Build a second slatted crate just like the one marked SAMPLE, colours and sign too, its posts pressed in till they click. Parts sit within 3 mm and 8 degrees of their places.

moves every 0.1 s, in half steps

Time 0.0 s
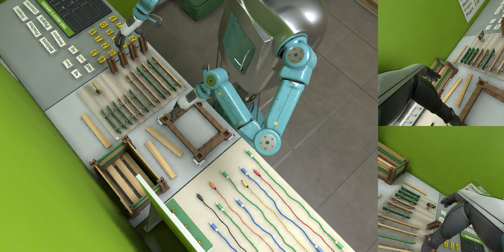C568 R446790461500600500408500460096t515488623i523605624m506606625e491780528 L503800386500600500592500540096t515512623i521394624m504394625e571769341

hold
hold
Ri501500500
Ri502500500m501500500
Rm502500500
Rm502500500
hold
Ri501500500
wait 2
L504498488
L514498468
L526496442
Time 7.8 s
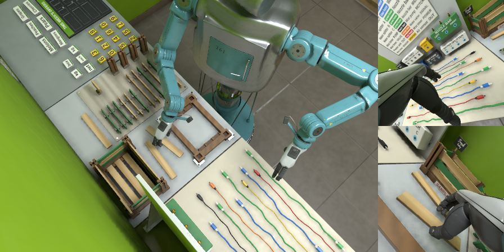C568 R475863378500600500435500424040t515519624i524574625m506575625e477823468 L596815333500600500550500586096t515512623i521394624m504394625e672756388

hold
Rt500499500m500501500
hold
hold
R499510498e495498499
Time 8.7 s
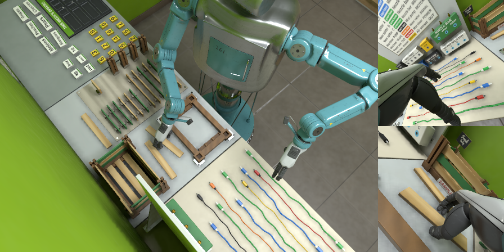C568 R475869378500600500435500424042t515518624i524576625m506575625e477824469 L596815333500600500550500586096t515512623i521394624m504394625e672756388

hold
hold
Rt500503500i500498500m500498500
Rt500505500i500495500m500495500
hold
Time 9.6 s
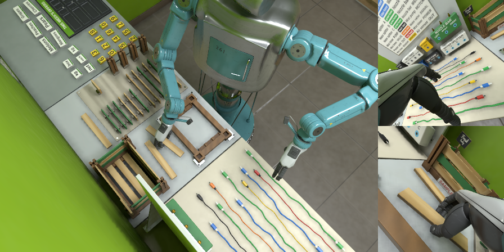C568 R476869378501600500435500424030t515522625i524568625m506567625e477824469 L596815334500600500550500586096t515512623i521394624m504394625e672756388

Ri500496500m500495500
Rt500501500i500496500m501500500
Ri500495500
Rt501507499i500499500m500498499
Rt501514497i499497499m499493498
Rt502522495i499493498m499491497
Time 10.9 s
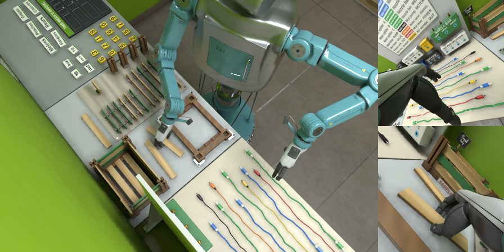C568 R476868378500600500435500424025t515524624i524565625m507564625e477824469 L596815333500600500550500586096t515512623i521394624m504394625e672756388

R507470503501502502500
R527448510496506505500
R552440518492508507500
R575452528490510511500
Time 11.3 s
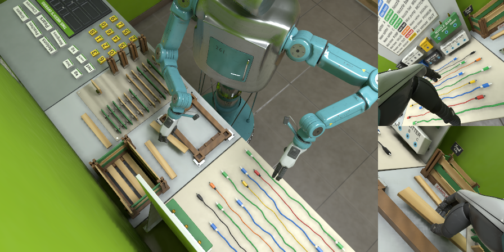C568 R483858380497600496432495427025t515524624i524565625m507565626e479825469 L596815333500600500550500586096t515512623i521394624m504394625e672756388

R588472531488514514500
R593494531488516514500e557520513
R587510529488514512500e556516511
R564520522492510510500e542512512
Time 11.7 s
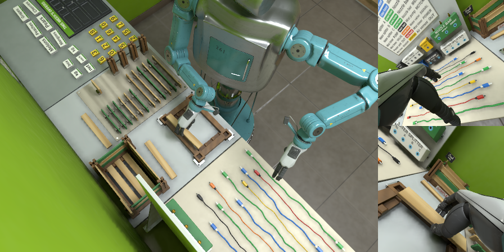C568 R501857387486598488426482435025t515524624i524565625m507565626e491829472 L596815333500600500550500586096t515512623i521394624m504394625e672756388

R538524512496504505500
R515516505498502501500
R505508501
hold
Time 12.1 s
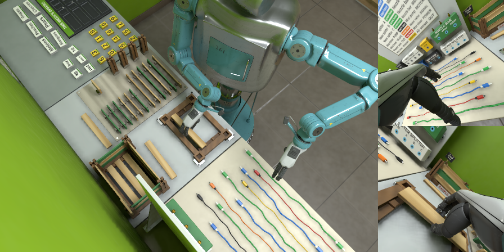C568 R504860388485598487425480437025t515524624i524565625m507565626e494830473 L596815333500600500550500586096t515512623i521394624m504394625e672756388

hold
hold
R499506498500500504500
R499510498501502506500
R500514500t502519495m499489495
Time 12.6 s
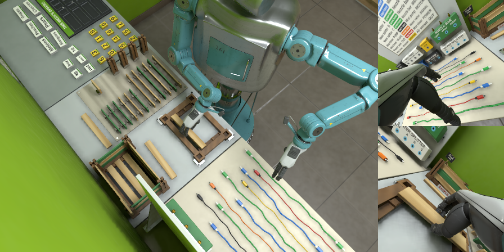C568 R504861387482598487425478437025t515524624i524565625m507565626e495830473 L596815333500600500550500586096t515512623i521394624m504394625e672756388

R500514500501500502500
R501514502
R501512502
R504508502
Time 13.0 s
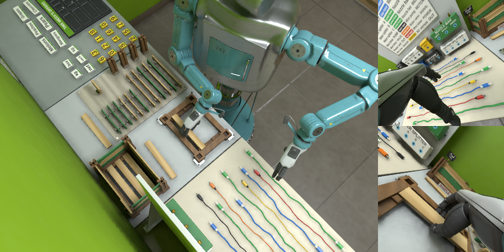C568 R504864388482598488425478437025t515524624i524564625m507564625e495830473 L596815333500600500550500586096t515512623i521394624m504394625e672756388

R505504504
R505502504
hold
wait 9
Rt501510498i499495499m500494498
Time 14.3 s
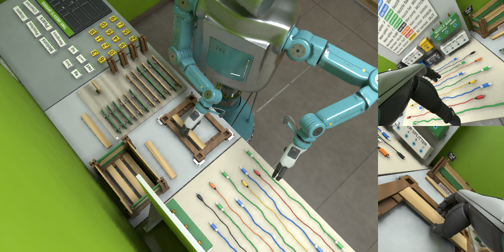C568 R504864388482597487425478437025t515524624i524565625m507565625e496830474 L596815333500600500550500586096t515512623i521394624m504394625e672756388

Rt499500500i500499500m500499500
R501502502t500499500i500501500m500501500
Rt500498500i500501500m500501500
Rt500498500i500502500m500502500
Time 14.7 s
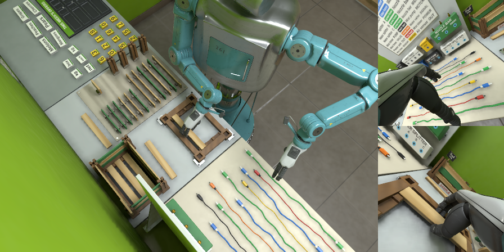C568 R505865388482598488425478437029t515523624i525567626m507567626e496830474 L596815333500600500550500586096t515512623i521394624m504394625e672756388

Rt500497500i500502500
Ri500503499m500503499
Rm500503499
hold
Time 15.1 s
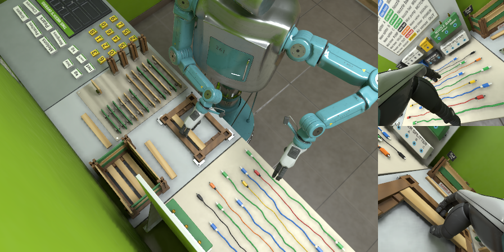C568 R505865388482598488425478437034t515520624i525570625m507570625e496830474 L596815333500600500550500586096t515512623i521394624m504394625e672756388

hold
R499498498
hold
R499498498
hold
R500498500
Rm500500501
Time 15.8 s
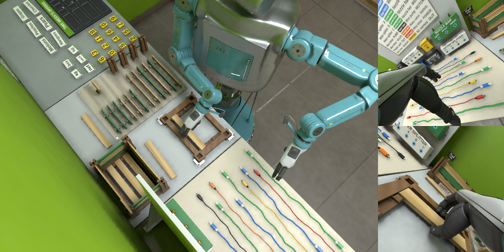C568 R505864388482598488425478437035t515520624i525570625m507571625e496830474 L596815333500600500550500586096t515512623i521394624m504394625e672756388

R500500500t500501500i500501501m500501501
Rm500501500
hold
R499492498t500497500i499506500m499505500
R495476496i499507500
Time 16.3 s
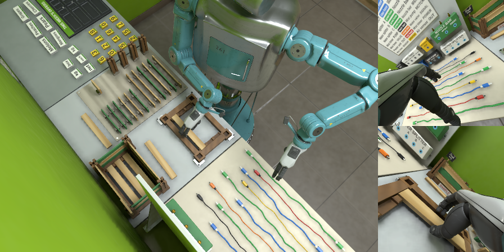C568 R504863388482598487425478437039t515520624i524574625m507574625e496830473 L596815333500600500550500586096t515512623i521394624m504394625e672756388

R480464482501502497500
R455464457505502492500i500501500m500501500
R436472436507502489500i500499500e472476445
R426486428507502489500e469470440
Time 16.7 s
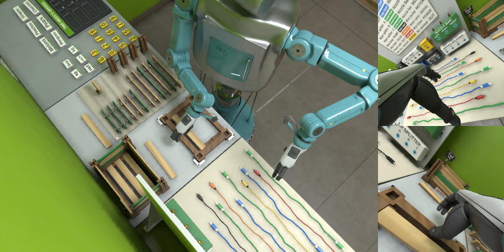C568 R494856378487599491423485438043t515518624i524576625m506576626e492827466 L596815333500600500550500586096t515512623i521394624m504394625e672756388

R424500427507504489500e474468441
R424508427507504489500e478466441
R425514429506504487500e480462440
R427522429506502487500
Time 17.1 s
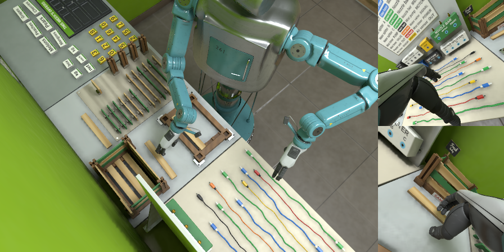C568 R479859363496600498421495439043t515518624i524576625m506576626e487820453 L596815333500600500550500586096t515512623i521394624m504394625e672756388

R440526443506502490500
R461526463
R479522480501500497500e488480479
R490512492e485486490
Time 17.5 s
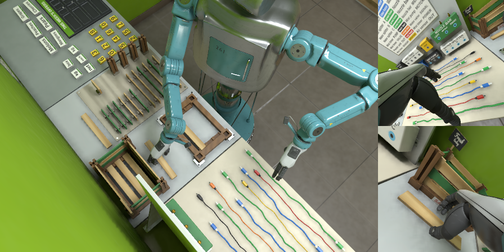C568 R472863355500600500420501440043t515518624i524576625m506576626e486812444 L596815333500600500550500586096t515512623i521394624m504394625e672756388

Re489492497
hold
hold
R500502500
hold
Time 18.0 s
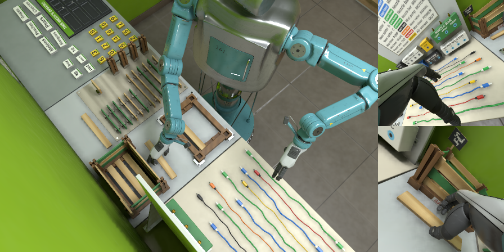C568 R471864355500600500420500440043t515518624i524576625m506576626e484811444 L596815333500600500550500586096t515512623i521394624m504394625e672756388

hold
hold
R500510500
R500520500
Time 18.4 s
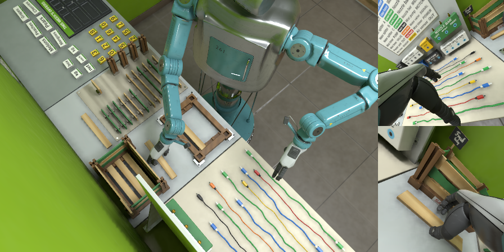C568 R471865355500600500420500440043t515518624i524576625m506576626e484811444 L596815333500600500550500586096t515512623i521394624m504394625e672756388

R500526500500502500500
R500522500
R500514500
hold
